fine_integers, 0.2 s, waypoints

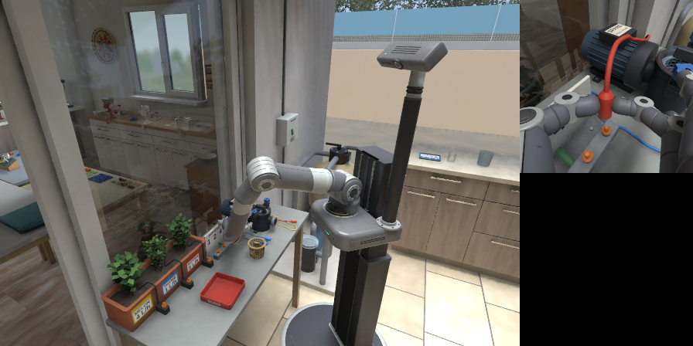R 464 -371 137, -15 -92 -36, -99 17 -1, 10, tips 0 -19 157, 30 94 177, 0 15 159, -30 93 176. Base. Camera 695 963 1018, -25 -88 -41, -96 28 -1
46419,-37120,13728,13191,-15754,9188,1047,0,-1878,15738,3034,9365,17693,0,1500,15948,-3034,9324,17639,0,0,0

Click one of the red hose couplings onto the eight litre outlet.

46197,-37339,11738,12947,-15032,9636,0,0,-741,15139,3034,9410,17647,0,-450,14700,-3034,9346,17622,-6,0,1
